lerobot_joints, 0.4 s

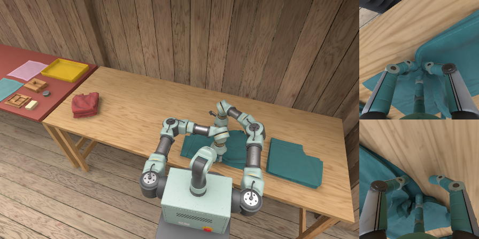R joints 98 9 -111 58 -103 91 -99, 633 -71 20, 5 -1 -100, 47 -88 3, 48, tips 0 -32 146, 28 16 147, -27 16 147. L joints 87 3 -87 102 -130 114 145, 401 -71 28, -1 0 -100, 9 100 0, 5, tips 0 12 143, 7 -3 142, -10 -5 143. Torso joints 243. Base. Camera -390 -35 1226, 66 16 -74, 20 -98 -3
{"right_j1.pos": 97.8, "right_j2.pos": 8.7, "right_j3.pos": -110.6, "right_j4.pos": 57.6, "right_j5.pos": -102.6, "right_j6.pos": 90.9, "right_j7.pos": -98.6, "right_grip.pos": 34, "right_thumb_x.pos": 0.0, "right_thumb_y.pos": -32.1, "right_thumb_z.pos": 146.4, "right_index_x.pos": 27.7, "right_index_y.pos": 16.2, "right_index_z.pos": 147.0, "right_middle_x.pos": -27.2, "right_middle_y.pos": 16.0, "right_middle_z.pos": 146.8, "left_j1.pos": 87.1, "left_j2.pos": 3.4, "left_j3.pos": -86.9, "left_j4.pos": 101.6, "left_j5.pos": -130.0, "left_j6.pos": 114.3, "left_j7.pos": 144.9, "left_grip.pos": 3, "left_thumb_x.pos": 0.0, "left_thumb_y.pos": 12.0, "left_thumb_z.pos": 143.3, "left_index_x.pos": 7.3, "left_index_y.pos": -3.4, "left_index_z.pos": 141.9, "left_middle_x.pos": -9.9, "left_middle_y.pos": -5.0, "left_middle_z.pos": 143.2, "t1.pos": 243.4, "forward.pos": 0.0, "left.pos": 0.0, "turn_left.pos": 0.0}

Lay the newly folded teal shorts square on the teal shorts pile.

{"right_j1.pos": 98.0, "right_j2.pos": 10.2, "right_j3.pos": -110.7, "right_j4.pos": 58.4, "right_j5.pos": -102.6, "right_j6.pos": 90.7, "right_j7.pos": -99.2, "right_grip.pos": 39, "right_thumb_x.pos": 0.0, "right_thumb_y.pos": -36.0, "right_thumb_z.pos": 146.5, "right_index_x.pos": 29.8, "right_index_y.pos": 17.6, "right_index_z.pos": 147.0, "right_middle_x.pos": -30.8, "right_middle_y.pos": 17.4, "right_middle_z.pos": 146.8, "left_j1.pos": 87.1, "left_j2.pos": 3.4, "left_j3.pos": -87.0, "left_j4.pos": 101.6, "left_j5.pos": -130.0, "left_j6.pos": 114.3, "left_j7.pos": 144.9, "left_grip.pos": 11, "left_thumb_x.pos": 0.0, "left_thumb_y.pos": -8.9, "left_thumb_z.pos": 130.3, "left_index_x.pos": -16.3, "left_index_y.pos": 9.2, "left_index_z.pos": 122.6, "left_middle_x.pos": 16.7, "left_middle_y.pos": 9.9, "left_middle_z.pos": 122.1, "t1.pos": 243.4, "forward.pos": 0.0, "left.pos": -0.1, "turn_left.pos": 0.0}
